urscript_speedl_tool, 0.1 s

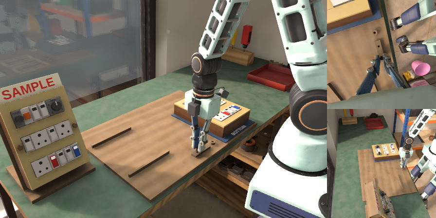R 125 558 772, 0 100 0, 71 0 -71, 13. Base. Camera 611, 1 49 87, 100 -2 0

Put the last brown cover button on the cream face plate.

speedl(in_tool([-0.001, -0.004, -0.149, 0.00, 0.00, 0.00]), a=5)
rq_move(240)
set_base([0.000, 0.000, 0.00])
